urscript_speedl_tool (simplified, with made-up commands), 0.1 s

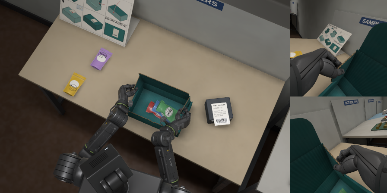R 130 1730 558, 2 49 87, 100 -1 -2, 3, tips 13 34 104, 18 52 107, 3 49 107, -10 41 102, -23 42 91. L -93 1730 672, 70 49 52, 60 1 -80, 0, tips 13 -31 104, 19 -45 106, 4 -44 107, -11 -39 102, -23 -40 92. Base. Camera 1927, -2 94 34, 100 3 0

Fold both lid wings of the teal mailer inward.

right: speedl(in_tool([-0.086, -0.012, -0.017, 0.00, 0.00, 0.00]), a=5)
right: rq_move(255)
right: set_thumb([0.000, 0.000, 0.000])
right: set_index([0.000, 0.000, 0.000])
right: set_middle([0.009, -0.020, -0.013])
right: set_ring([0.000, 0.000, 0.000])
right: set_little([0.000, 0.000, 0.000])
left: speedl(in_tool([-0.084, 0.019, -0.007, 0.00, 0.00, 0.00]), a=5)
left: rq_move(254)
left: set_thumb([0.000, 0.000, 0.000])
left: set_index([0.000, 0.000, 0.000])
left: set_middle([0.000, 0.000, 0.000])
left: set_ring([0.000, 0.000, 0.000])
left: set_little([0.000, 0.000, 0.000])
set_base([0.000, 0.000, 0.00])
